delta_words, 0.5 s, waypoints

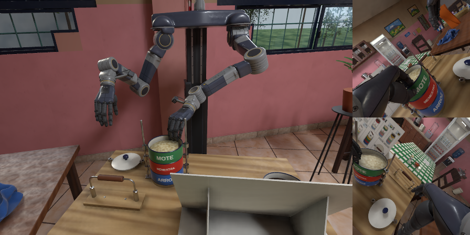R -288 299 755, 1 100 0, 4 0 -100, 96, tips 15 -12 123, 21 106 124, 4 106 125, -13 107 122, -28 104 102. L -30 378 702, -23 90 -37, 51 44 74, 0, tips 16 -40 124, 21 -54 126, 5 -53 125, -12 -56 121, -27 -61 109. Base. Camera 529, -2 38 93, 100 4 0

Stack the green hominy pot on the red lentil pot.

R right 0 tipaway 0t500500500 L right 15 up 30 away 3 ccw 1 open 17t499510500i500488500m500490500r500491500l499490500 B500500500
